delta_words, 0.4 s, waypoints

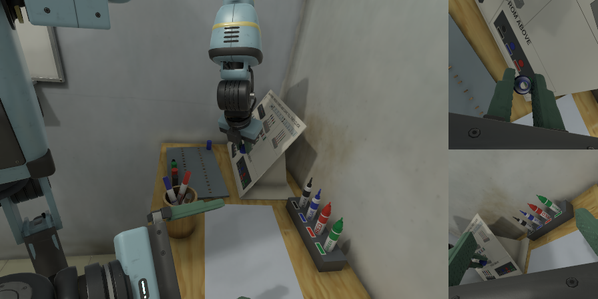R 29 259 196, 85 10 52, 34 65 -68, 110. L 96 338 627, 26 87 42, 84 1 -53, 20. Base. Camera 503, 5 49 87, 99 -11 0

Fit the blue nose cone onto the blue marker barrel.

R right 0 L right 88 up 13 near 64 cw 31 close 20 B500500500
